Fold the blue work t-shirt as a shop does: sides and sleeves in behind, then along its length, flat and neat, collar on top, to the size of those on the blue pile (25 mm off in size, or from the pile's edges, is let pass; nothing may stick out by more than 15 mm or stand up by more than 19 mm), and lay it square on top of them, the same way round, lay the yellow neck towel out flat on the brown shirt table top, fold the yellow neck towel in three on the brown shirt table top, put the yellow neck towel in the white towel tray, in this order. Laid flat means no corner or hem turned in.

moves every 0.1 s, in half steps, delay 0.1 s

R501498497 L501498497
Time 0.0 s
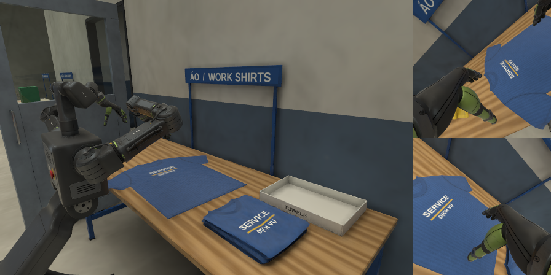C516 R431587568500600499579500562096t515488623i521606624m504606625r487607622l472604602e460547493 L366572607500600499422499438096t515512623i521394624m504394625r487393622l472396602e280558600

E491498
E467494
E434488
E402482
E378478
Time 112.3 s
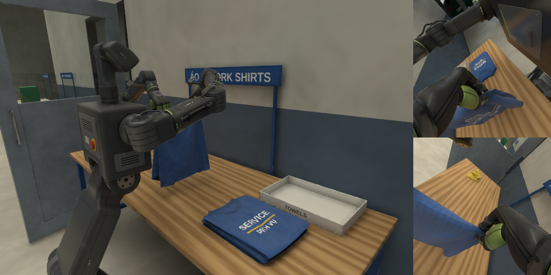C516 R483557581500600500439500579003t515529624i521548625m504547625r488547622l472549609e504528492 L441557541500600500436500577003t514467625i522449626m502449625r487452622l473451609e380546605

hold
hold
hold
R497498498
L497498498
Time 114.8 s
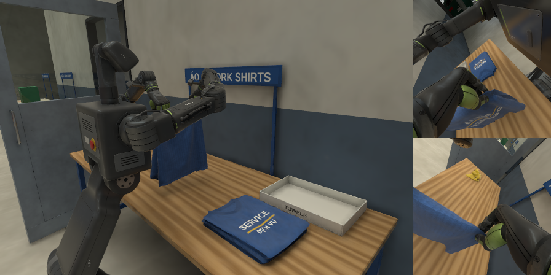C516 R483557581500600500439500579003t515529624i521548625m504547625r488547622l472549609e504528492 L441557541500600500436500577003t514467625i522449626m502449625r487452622l473451609e380546606

hold
R501502496 L501502498
R502508497 L501510498
R503518500 L503518500
R504526501 L504524501
R504530501 L504530501
R506532499 L506532499
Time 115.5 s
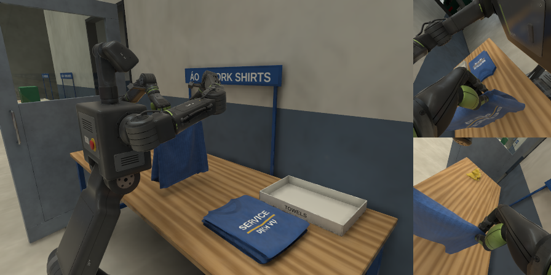C516 R484561582500600500439500579003t515529624i521548625m504547625r488547622l472549609e504530492 L441561542500600500436500577003t514467625i522449626m502449625r487452622l473451609e379548606

R505532497 L505532497500500500500
R506530492 L508532493
R511530486 L510530487
R514530483 L514530483
R510532487 L510532487
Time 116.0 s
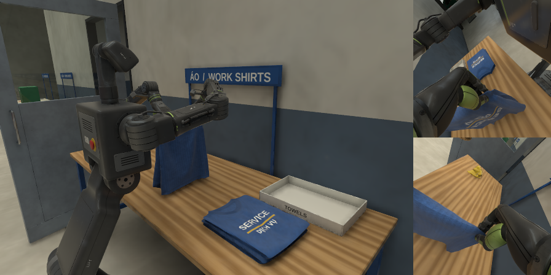C516 R486570581500600500439500579003t515529624i521548625m504547625r488547622l472549609e507536490 L443570541500600500436500577003t514467625i522449626m501449625r487452622l473451609e378553605

R502534497e502514501 L504534495
R499534502 L498534503
R496534502 L496534505
R496534502 L498536503
R500534500 L500536500
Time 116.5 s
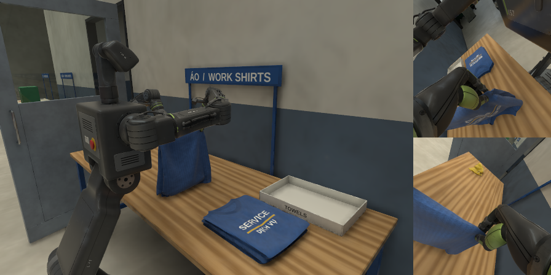C516 R487580581500600500439500579003t515529624i521548625m504547625r488547622l472549609e508541489 L445580541500600500436500577003t514467625i522449626m502449625r487452622l473451609e376558605

R501536498 L501534498
R501534498 L501534498502500501500
R498530499 L498532499
R498526499 L498528499
R500520497 L498520499
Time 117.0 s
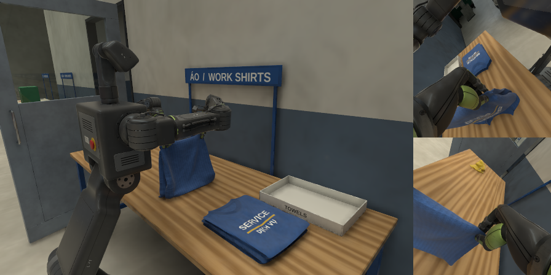C516 R488590582500600500439500579003t515529624i521548625m504547625r488547622l472549609e508547490 L445590542500600500436500577003t514467625i522449626m502449625r487452622l473451609e373562604

R500512497 L500512497
hold
hold
hold
L500498497
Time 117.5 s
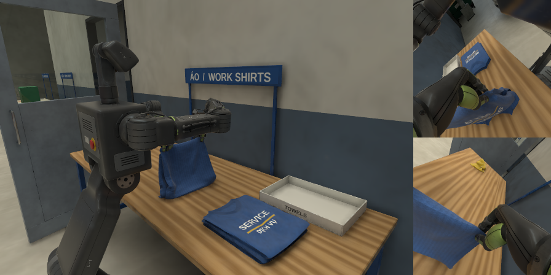C516 R487594582500600500439500579003t515529624i521548625m504547625r488547622l472549609e508549490 L445593542500600500436500577003t514467625i522449626m502449625r487452622l473451609e372564604

hold
hold
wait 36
R505498491 L505500491
R511500483502502501500e511496486 L511500483502500501500
R520504472503502502500 L518502474503500502500
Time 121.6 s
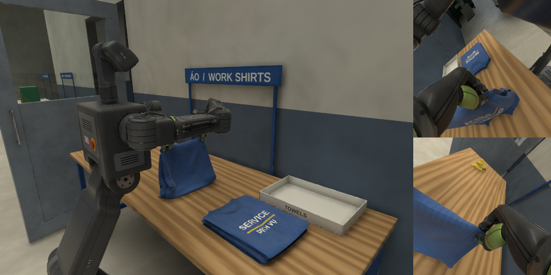C516 R488594581500600500439500579003t515529624i521548625m504547625r488547622l472549609e509549489 L445594541500600500436500577003t514467625i522449626m502449625r487452622l473451609e372564604

R527504463503500502500 L526506464503500502500
R531508458505500504500 L530510460505500504500e565506495
R533512455505500504500 L532514456506500502500
R532514456505500504500 L532516456506502502500
R530516460505502504500 L530518460505502504500
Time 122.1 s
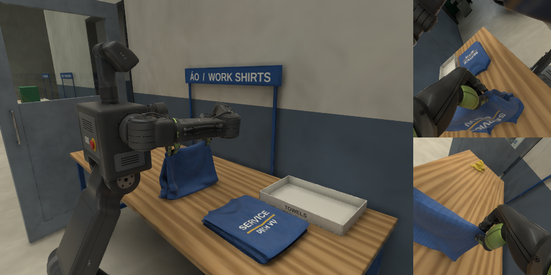C516 R496596572497600504439495579003t515529624i521548625m504547625r488547622l472549609e516551479 L453597532497600504437495577003t514467625i522449626m502450625r487452622l473451609e388566602

R528520461505502504500 L527520463505500504500
R528524461505500504500 L527524463505500504500
R525530461505498504500 L526530464505500504500
R526534464506500505500e510524462 L525536466505500504500
R523536467506500505500 L525538466506500502500
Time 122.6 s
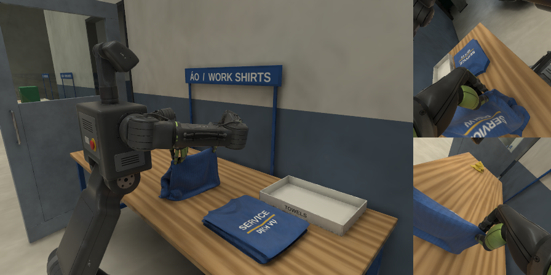C516 R503604562493599509440488579003t515529624i521548625m504548625r488547622l472549609e520558466 L460604522492599509438488577003t514467625i522450626m502450625r487452622l473451609e405570597

R523538467505500504500 L523540467506500502500
R523542467505500504500 L522540466505500504500
R522542469505500504500 L522542469505500504500
R523540467505500504500 L522542469505500504500
R523538467505500504500 L522542469505498504500
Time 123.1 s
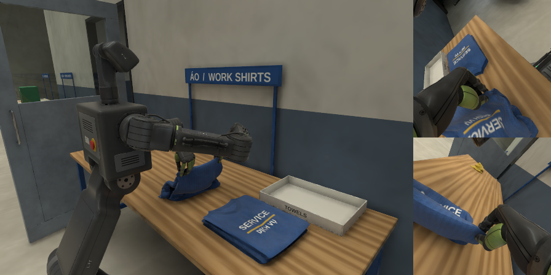C516 R510615553489598514441482578003t515529624i521548625m504548626r488547622l472549609e521566457 L467616514489598514438482577003t514467625i522450626m502450625r487452622l473451609e416576589

R523538467505500504500 L523538467506498502500
R522538469505500504500 L523538467506500502500t506457479
R522536469505500504500 L522538469505500504500
R523538467505500504500 L522538469503500502500
R523536467505500504500e495518483 L522536469503500502500
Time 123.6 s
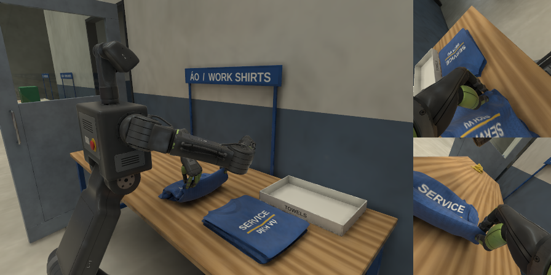C516 R517626545485597519441476577003t515529624i521548625m504548626r488547622l472549609e520574449 L474627505485597519439476575003t514467625i522450626m502450625r487452622l473451609e425581580

R522536469503500502500 L523536467505500504500
R522536469503500502500 L522538469505500504500
R520538468505500504500 L521536471504500501500
R520532472 L520534472504500501500
R516528477503500502500 L517528475503500502500
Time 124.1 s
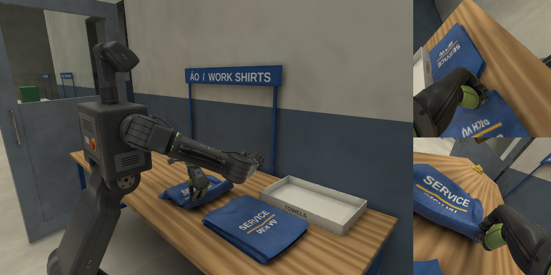C516 R524637536482596523442471576003t515530623i521548625m504548626r488547622l472549609e518580444 L480637497482596523440471574003t514467625i522450626m502450625r487452622l473451609e433585569

R511520483 L511520483
R506512489502500501500 L506512489
R501504496 L501506496501500498500
L498500499
hold
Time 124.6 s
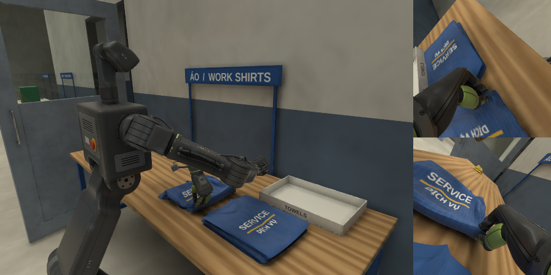C516 R526641533480595524443469576003t515530623i521548625m504548626r488547622l472549609e517583443 L483642493481595524440469574003t514467625i522450626m502450625r487452622l473451609e435587563

hold
hold
hold
R498496503 L496498502
R496496505
L496498502
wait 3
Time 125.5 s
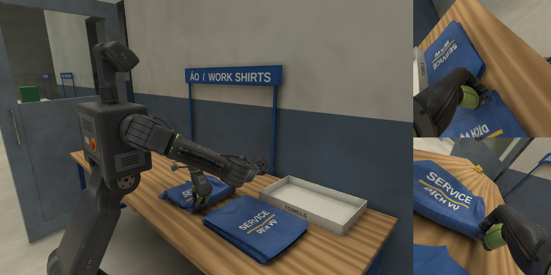C516 R526641534481595524443469576003t515530623i521548625m504548626r488547622l472549609e517583443 L483642494481595524440469574003t514467625i522450626m502450625r487452622l473451609e435587563

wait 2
Rt504533486i498483491m501492494r500502501l499502500 Lt506462482i497520491m503508496r500499500l499498500
Rt502517495i500500498m500506499r500508500l497511501 Lt503481493i499503498m502497499r499493500l498489501
Rt500497500i500519501m500517501r498526502l498520501 Lt501505499i499484500m500482501r499479500l499481501
Rt500488501i500523500m501519500r499527501l501523500 Lt501515500i499477500m501480500r500477500l500478500
Rt500484502i499519499m501516499r500518500l502516499 Lt501518500i499477499m502482499l501486499
Rt500489501i500512499m501512499r501506498l502508499 Lt501512499i500485498m501490499r501491499l501492499
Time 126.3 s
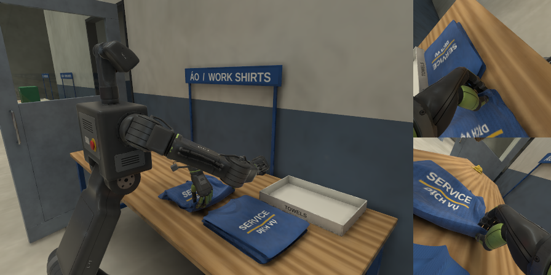C516 R526641534481595524443469576019t515529623i521564626m503563626r486569623l470567610e517583443 L483642494481595524440469574019t515470624i521438626m503435626r486434622l471433610e435587563

Rt500497500i500504500m500507500l501504499 Lt500503499i500496499m500496500l501495499
hold
hold
Ll500499500
hold
hold
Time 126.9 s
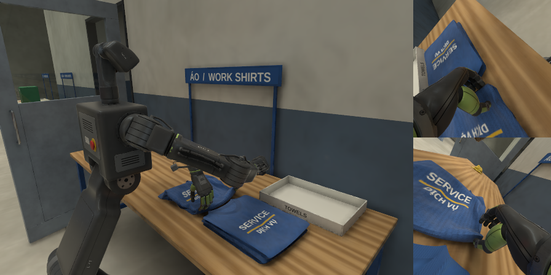C516 R526641534481595524443469576040t515519624i521574625m504575625r487575621l472577609e517583443 L483642494481595524440469574041t515481624i521425625m504425625r487425621l472423609e435587563

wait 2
R500492497 L500492497
R503484492 L503484492
R505466491 L505468491
R502446494 L502446494e517470501
R494442501498500499500 L496442502498500499500
R489456507497500498500 L490456510497500498500
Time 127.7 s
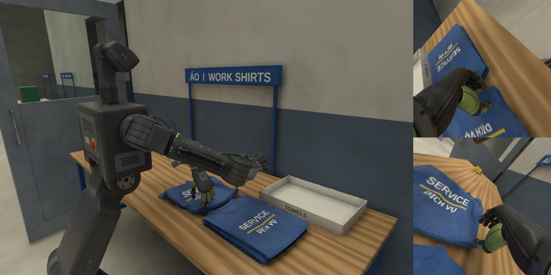C516 R528634532481595524443469576040t515519624i521574625m504575625r487575621l472577609e518580441 L484635492481595524440469574041t515481624i521425625m504425625r487425621l472423609e438583563

R481476518494500495500e510480510 L478476521494500495500
R470490535491500493500e507482526 L467490532492500494500
R456496549491500493500e503488538 L453498547491500493500
R447498560491500493500 L441498558489502491500
R439500567489502491500 L432500566489502491500
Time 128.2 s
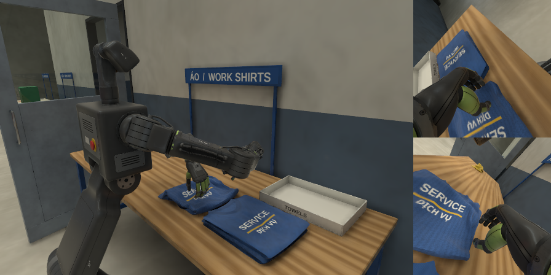C516 R522629539485597518442476578040t515519624i521574625m504575625r487575621l472577609e520574444 L478629499486597519439477575041t515481624i521425625m504425625r487425621l472423609e430583573

R434502570489502491500 L428500571491500493500
R434502573489500491500 L428502571491500493500
R436502571491500493500e485484580 L430502569491500493500
R439504567492500491500 L432502566489500494500
R444506560493500492500 L439504561492500494500
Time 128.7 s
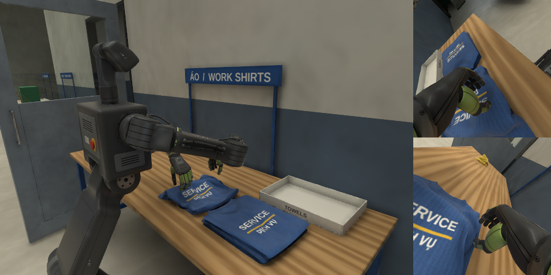C516 R505630558493599508441489580040t515519624i521574625m504575625r487575621l472577609e518572463 L460630517494599509438489577041t515481624i521425625m504425625r487425621l472423609e402584592

R446510555494500495500 L445510556494500495500
R447518550495500496500 L448518553495500496500
R451522545497500495500 L452524551497500498500
R456524539497500495500 L457524545497500498500
R465518531497500498500e468502546 L464520535497500498500
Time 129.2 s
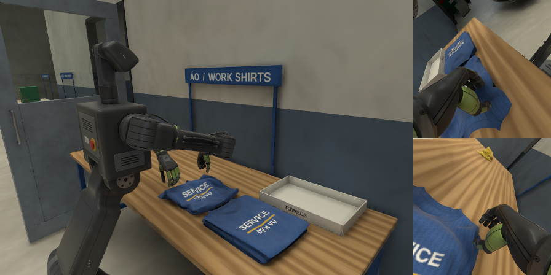C516 R491634573498600502440497580040t515519624i521574625m504575625r487575621l472577609e510572481 L445634533499600502437497578041t515481624i521425625m504425625r487425621l472423609e373578599

R475512521498502499500 L474514523
R487504513 L487508513
R496502502 L498502503500500500500
L500500497
hold
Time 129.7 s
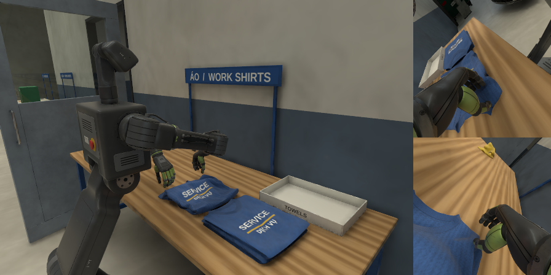C516 R486638579500600500441500581040t515519624i521574625m504575625r487575621l472577609e505572488 L439638539500600500437500578041t515481624i521425625m504425625r487425621l472423609e364575599

hold
hold
hold
R499496494 L502498494
hold
R501498496
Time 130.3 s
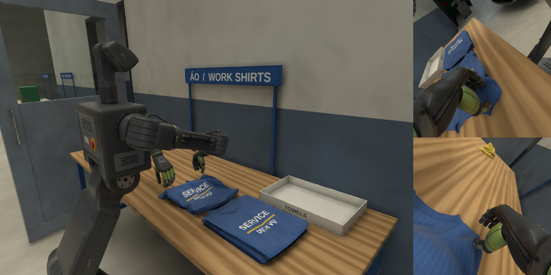C516 R486638578500600500441500581040t515519624i521574625m504575625r487575621l472577609e505572488 L439638539500600500437500578041t515481624i521425625m504425625r487425621l472423609e364575599

hold
hold
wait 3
R501502493t500501500i500499500m500499500r500499500l500499500 L503502500t500498500m500501500r500502500l500502500
R502508488 L508508503t501489499i500504500m500503500
R504516482 L513516506t500497500i500501500m500501500
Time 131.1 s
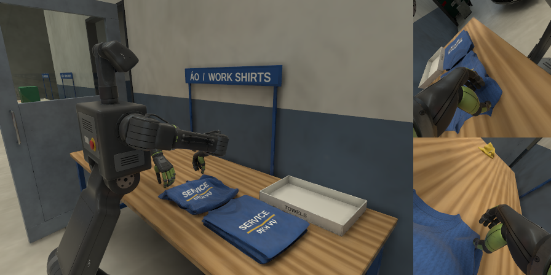C516 R486638578500600500441500581040t515519624i521574625m504575625r487574621l472577609e505572487 L440638539500600500437500578041t515481624i521425625m504426625r487425621l472423609e364575599

R505522481 L515524507t501488498i500506499m500504499
R506530482 L515530507t499504501i500500501m500501500
R504534485 L512534504m500500501e514510498
R502532491 L506532502m500499501
R499530494 L502528501m500499500
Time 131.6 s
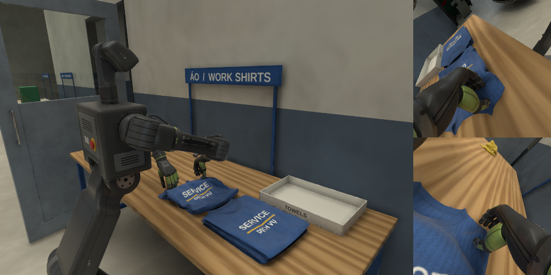C516 R487645574500600500441499581038t515520624i521574625m504574625r487574621l472576609e505577484 L443646541500600500437500578033t515476624i521428626m504428625r487427621l472425609e367578599

R498520496 L498522499
R500514497 L498516499
Li501500500
R500506497 L498508499i501499500
Rt500500501
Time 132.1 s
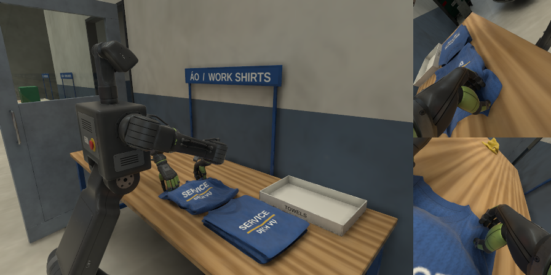C516 R487650574500600500441500581038t515520624i521574625m504574625r487574621l472576609e503579485 L444650541501600500437501578035t515478625i521429625m504428625r487427621l472425609e368579598

hold
Li500498500
hold
R501510496 L496510499i500497501m500498501
R501512496 L497514500
Rt500501500
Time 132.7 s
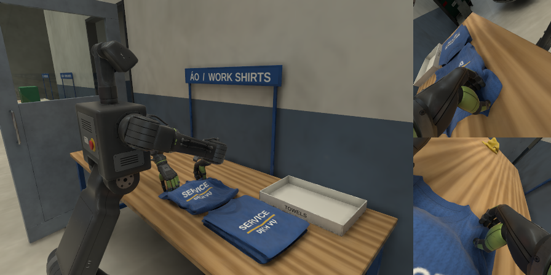C516 R487650574500600500441500581039t515520625i521574625m504574625r487574621l472576609e503579485 L444650541501600499437501578035t515478625i521429625m504429625r487427621l472425609e368580598

Li500496501
Lm500497501
hold
Li500495502m500496502
hold
R499502494t500501500 L496502499
R499492494 L496494499i500494501m500496501
